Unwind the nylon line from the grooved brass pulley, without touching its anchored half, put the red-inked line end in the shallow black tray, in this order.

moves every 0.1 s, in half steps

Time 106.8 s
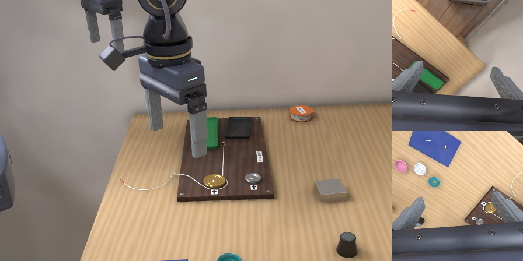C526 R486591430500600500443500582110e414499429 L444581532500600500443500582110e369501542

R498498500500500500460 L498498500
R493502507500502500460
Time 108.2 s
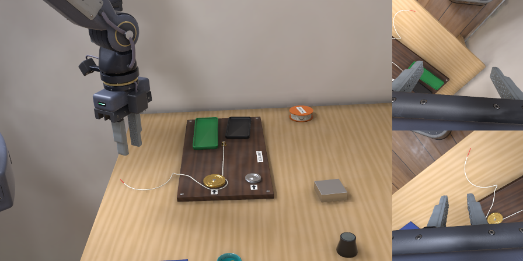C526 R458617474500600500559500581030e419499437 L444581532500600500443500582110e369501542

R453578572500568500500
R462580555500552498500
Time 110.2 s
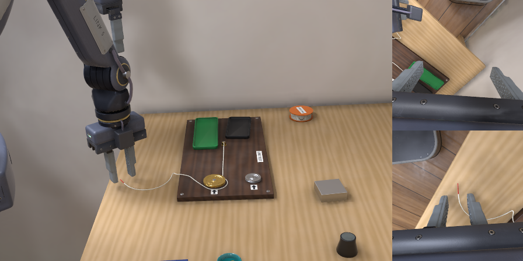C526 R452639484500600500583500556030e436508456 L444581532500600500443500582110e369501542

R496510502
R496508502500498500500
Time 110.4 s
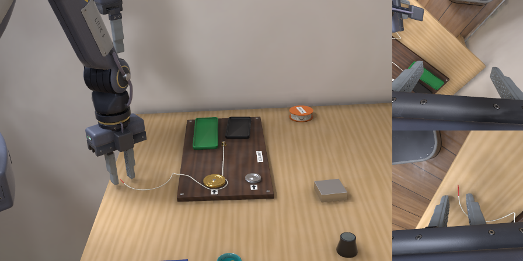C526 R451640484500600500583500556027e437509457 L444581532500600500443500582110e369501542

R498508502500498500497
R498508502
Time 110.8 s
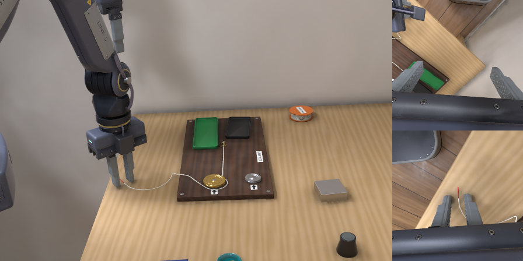C526 R451641484500600500583500556021e438510459 L444581532500600500443500582110e369501542

R498504500500500500497
R496504500
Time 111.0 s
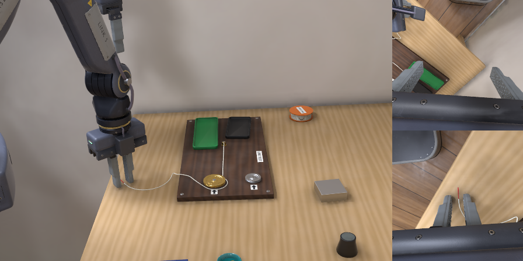C526 R451642484499600500583500556018e439510459 L444581532500600500443500582110e369501542

R498504500500500498497
R498502500
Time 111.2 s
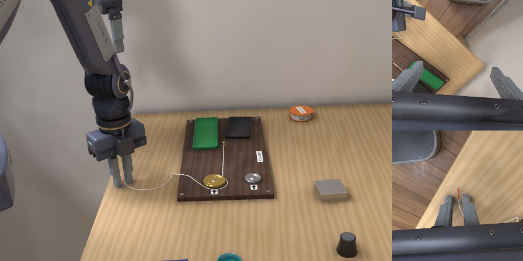C526 R451642484500600500583500557015e439510459 L444581532500600500443500582110e369501542

R498498500500500500500
hold
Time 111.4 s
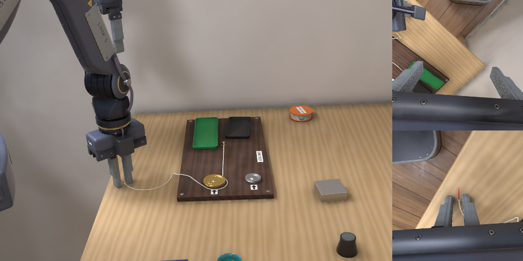C526 R451642484500600500582500557015e439510459 L444581532500600500443500582110e369501542

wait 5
R498500500500500500497
R498500500500500500496
hold
hold
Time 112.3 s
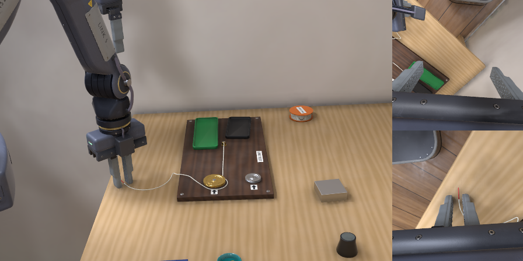C526 R451642484500600500582500557015e439510459 L444581532500600500443500582110e369501542

hold
hold
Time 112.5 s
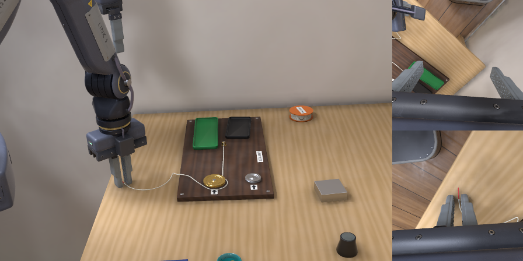C526 R451642484500600500582500557011e439510459 L444581532500600500443500582110e369501542

R498498502500500500497
hold
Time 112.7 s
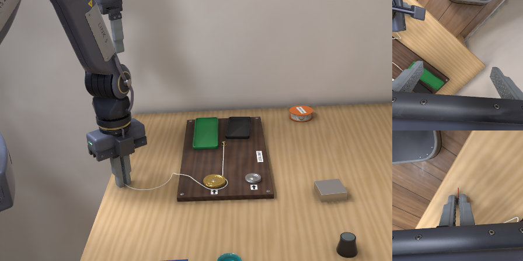C526 R451642484500600500582500557006e439510459 L444581532500600500443500582110e369501542

R498498500500500500497
hold
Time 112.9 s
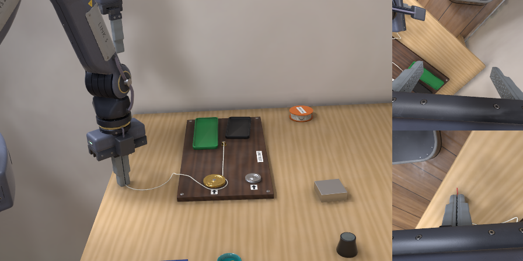C526 R451642484500600500582500557000e439510459 L444581532500600500443500582110e369501542

hold
R498492500
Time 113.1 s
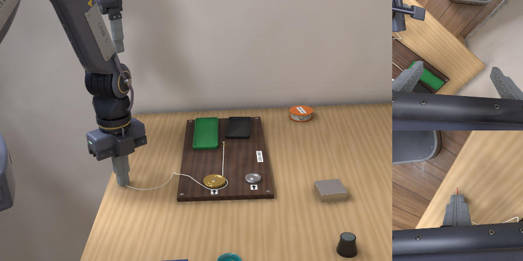C526 R451642484499600500582500557000e439510459 L444581532500600500443500582110e369501542

R498480500
R496464500
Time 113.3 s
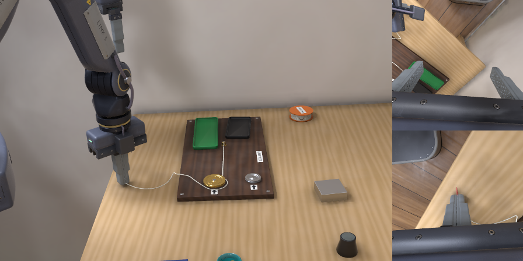C526 R451640484499600500582501557000e438509458 L444581532500600500443500582110e369501542

R496454502
R498454500
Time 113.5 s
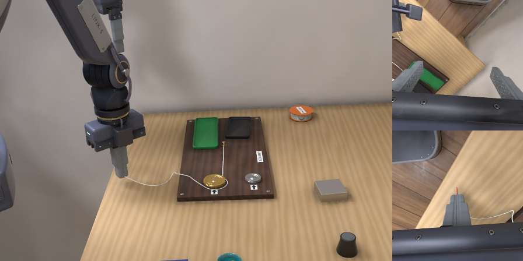C526 R451636484500600500583500556000e435506454 L444581532500600500443500582110e369501542

R498464500
R498478500
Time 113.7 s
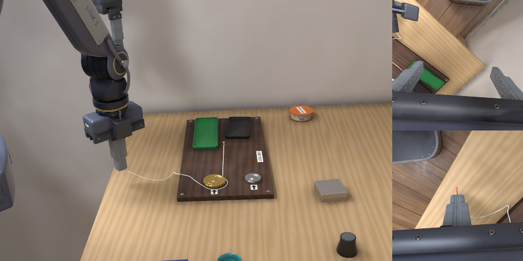C526 R451632484500600500582500557000e432505452 L444581532500600500443500582110e369501542

hold
R498498502
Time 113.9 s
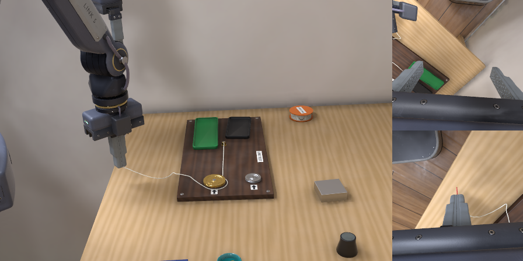C526 R451631484499600500582500557000e431504451 L444581532500600500443500582110e369501542

hold
hold
R505492488500500498500
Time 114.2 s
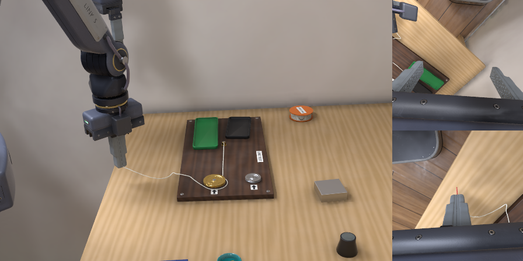C526 R451631484499600500582500557000e431504451 L444581532500600500443500582110e369501542

R513484475500502498500
R523472454
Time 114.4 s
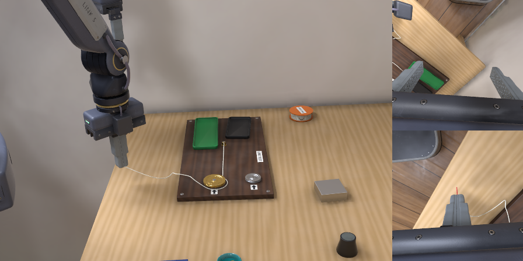C526 R453629482500600500583500556000e430503449 L444581532500600500443500582110e369501542

R532460439500504498500
R544450424500506498500
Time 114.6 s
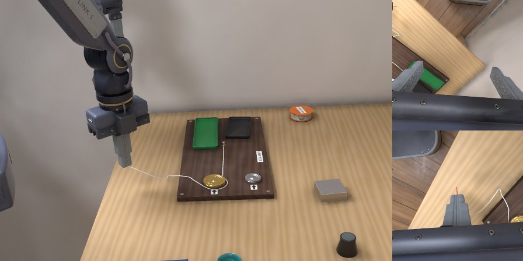C526 R456626476501600500583499555000e426502443 L444581532500600500443500582110e369501542

R552444419498506498500
R562440420498508498500
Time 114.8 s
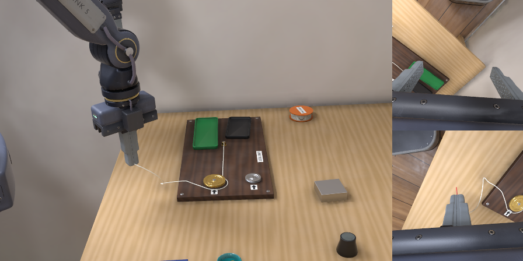C526 R462620467501600500585499553000e421500438 L444581532500600500443500582110e369501542

R568438424500508498500
R577438435500508498500
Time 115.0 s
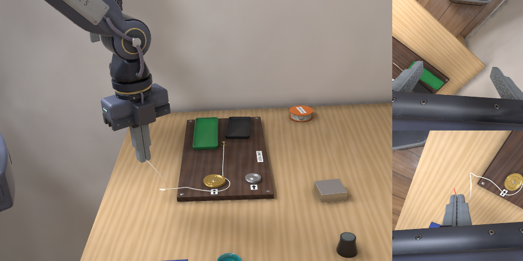C526 R469614459502600500586498551000e418499435 L444581532500600500443500582110e369501542

R584436446498508496500
R592434461499508494500
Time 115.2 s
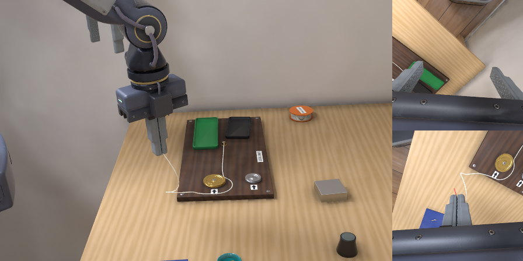C526 R478607453503600500588497548000e418499434 L444581532500600500443500582110e369501542

R595434475499508492500
R598430484499510490500
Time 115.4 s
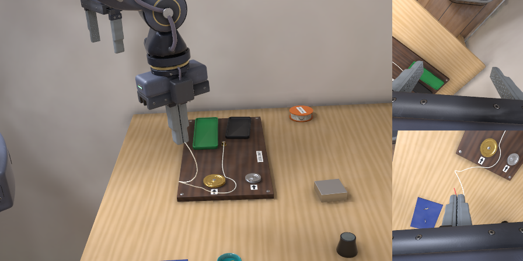C526 R489600450506600500589495546000e420500435 L444581532500600500443500582110e369501542

R593428491499510490500
R593422497499510488500
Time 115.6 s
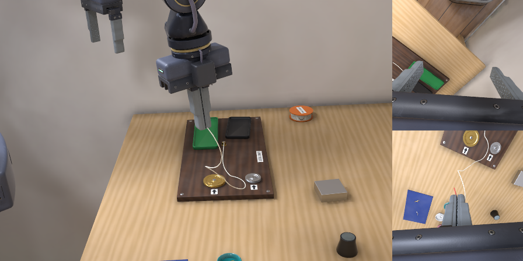C526 R499593449509600500590492542000e423501436 L444581532500600500443500582110e369501542

R592418501501510486500
R588422505501510486500
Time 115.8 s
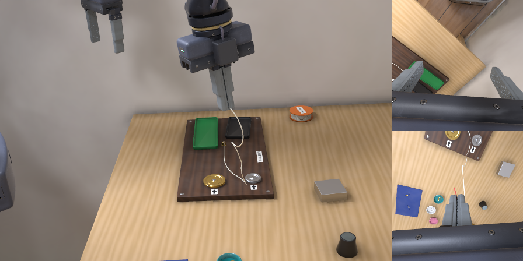C526 R509584449513599499591488539000e426503437 L444581532500600500443500582110e369501542

R593422511502510484500e547528515
R598440524502510484500e558538520
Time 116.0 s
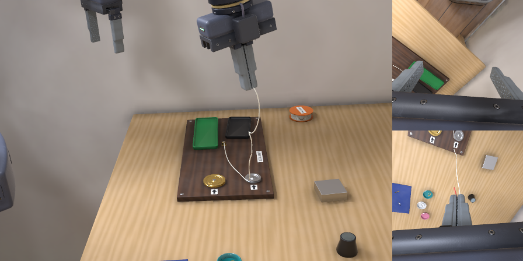C526 R519576450518598499592483535000e431506439 L444581532500600500443500582110e369501542

R603460536504510484500
R602494550504510484500
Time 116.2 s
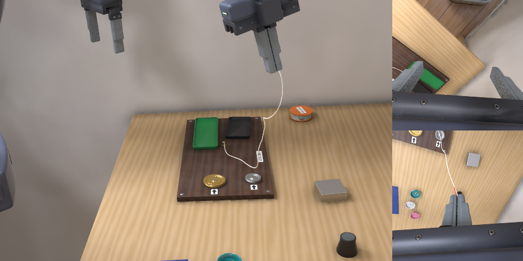C526 R529572453523597500592478532000e438510442 L444581532500600500443500582110e369501542

R594522562505510486500
R575546572507508489500
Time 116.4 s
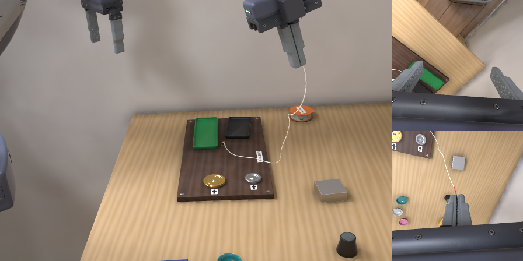C526 R540574459527596501592474528000e446517447 L444581532500600500443500582110e369501542

R556558584507508493500
R525562595506508497500
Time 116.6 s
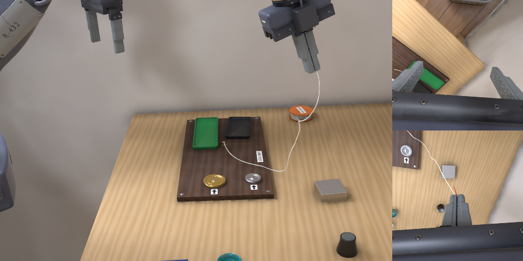C526 R546580468530595502592471524000e451524452 L444581532500600500443500582110e369501542

R500562600508508501500
R478558602508508505500
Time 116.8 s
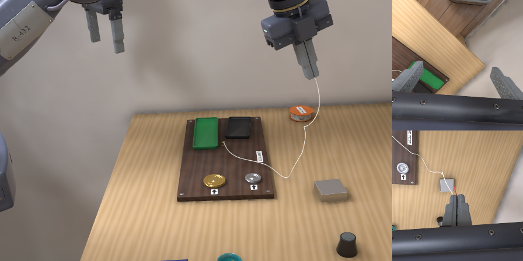C526 R547587478529596504593470521000e454527457 L444581532500600500443500582110e369501542

R464556599505508509500
R452552598505508511500
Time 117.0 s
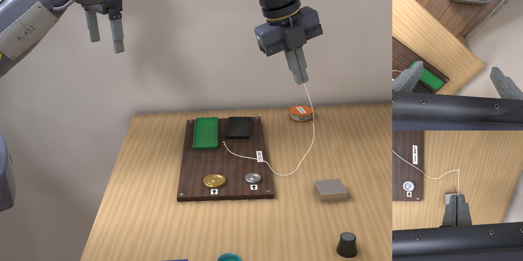C526 R544593489526596505595473517000e454528461 L444581532500600500443500582110e369501542

R446550595505508513500
R442548595503506512500
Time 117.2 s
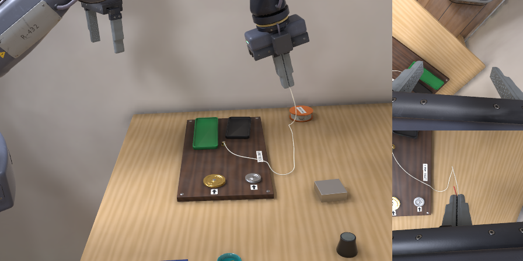C526 R539599499522597506596477514000e454528466 L444581532500600500443500582110e369501542

R442548595501506512500
R442548595501506512500
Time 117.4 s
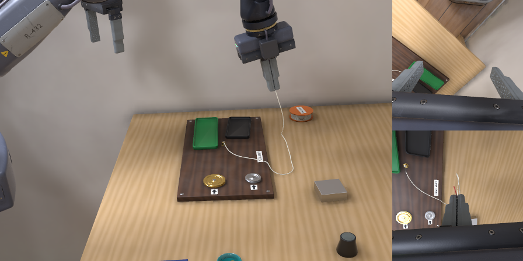C526 R533604509518598506598481512000e453529471 L444581532500600500443500582110e369501542

R440552597501506512500
R445554591499504512500
